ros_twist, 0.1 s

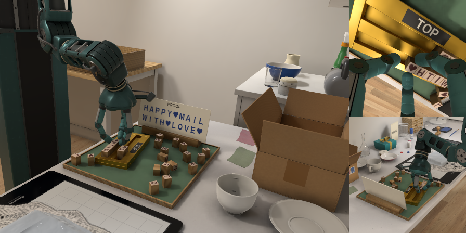R 330 32 46, 1 -1 -100, 45 -89 1, 25, tips 0 -21 152, 18 10 152, -19 11 152. Base. Camera 923 -443 399, -60 72 -35, 75 65 8

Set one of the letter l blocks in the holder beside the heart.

twist: {linear: {x: -0.006, y: -0.003, z: 0.035}, angular: {x: -0.04, y: -0.08, z: 0.04}}
gripper: {position: 0.025}
thumb: {thumb_x: 0.000, thumb_y: -0.012, thumb_z: -0.002}
index: {index_x: 0.000, index_y: 0.000, index_z: 0.000}
middle: {middle_x: -0.010, middle_y: 0.000, middle_z: 0.000}
cmd_vel: {linear: {x: 0.000, y: 0.000}, angular: {z: 0.00}}
